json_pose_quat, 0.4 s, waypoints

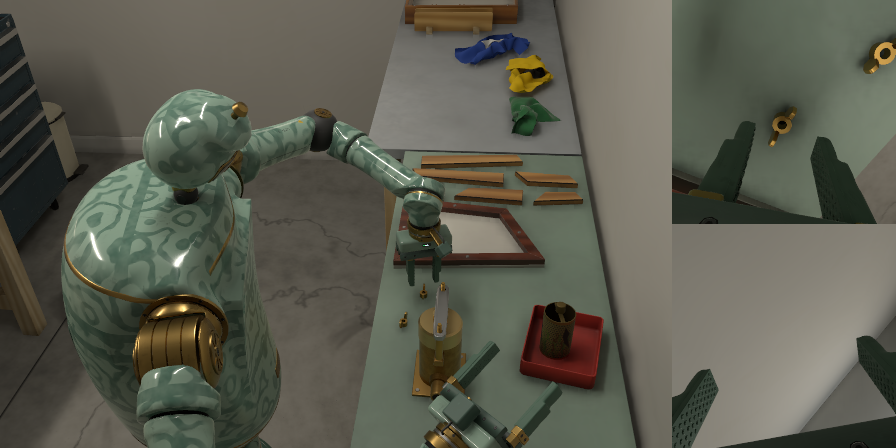R 507 -279 356, 75 51 42, -49 86 -17, 106. L 458 277 55, -1 -2 -100, -99 -12 1, 44. Base. Camera 282 -943 1104, 0 81 -59, 100 -4 -7
{"right": {"position": [0.507, -0.279, 0.356], "rotation": [0.825, -0.207, 0.498, 0.169], "gripper": 0.106}, "left": {"position": [0.458, 0.277, 0.055], "rotation": [0.009, 0.750, -0.662, 0.004], "gripper": 0.044}, "base": [0.000, 0.000, 0.000]}

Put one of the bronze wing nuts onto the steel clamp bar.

{"left": {"position": [0.459, 0.278, 0.015], "rotation": [0.000, 0.751, -0.660, -0.002]}}
